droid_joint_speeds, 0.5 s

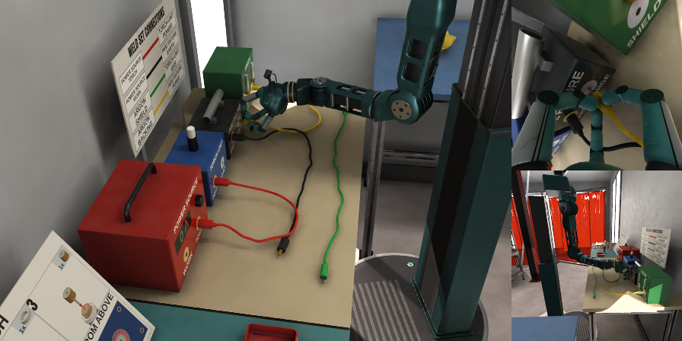R joints 44 -4 89 89 -28 89, 478 -248 55, 69 -20 -70, -67 19 -71, 12, tips 0 -7 132, 15 9 136, -15 9 136. Torso joints 789. Base. Camera 543 1099 943, -5 -78 -62, -99 10 -5

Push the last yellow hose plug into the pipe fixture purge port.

[0.04, -0.02, 0.11, -0.34, -0.08, 0.35, 1.00, 0.000, 0.000, 0.000, 0.000, 0.000, 0.000, 0.000, 0.000, 0.000, 0.000, 0.000, 0.000, 0.000]
